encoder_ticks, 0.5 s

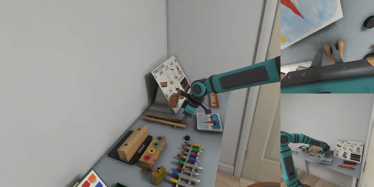R joints 16 -10 126 9 43 -22, 588 -122 26, 38 1 -93, -1 100 0, 32. Camera 356 695 588, 47 -78 -42, -87 -48 -8
2225,1938,3477,2151,2537,1802,32

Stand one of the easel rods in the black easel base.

2224,1943,3480,2152,2528,1802,32
